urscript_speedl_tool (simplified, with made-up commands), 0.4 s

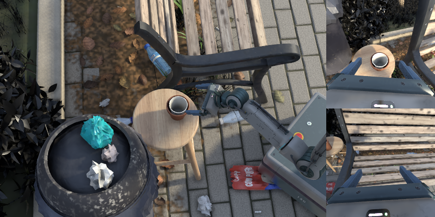R 430 1731 1426, -74 67 7, -4 -14 99, 110. L 122 1868 881, -75 61 28, 35 0 94, 110. Camera 2511, 0 91 41, 100 0 0

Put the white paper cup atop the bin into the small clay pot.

right: speedl(in_tool([0.000, 0.000, 0.000, 0.00, 0.00, 0.00]), a=5)
right: rq_move(0)
left: speedl(in_tool([0.001, 0.000, -0.022, 0.00, 0.00, 0.00]), a=5)
left: rq_move(0)
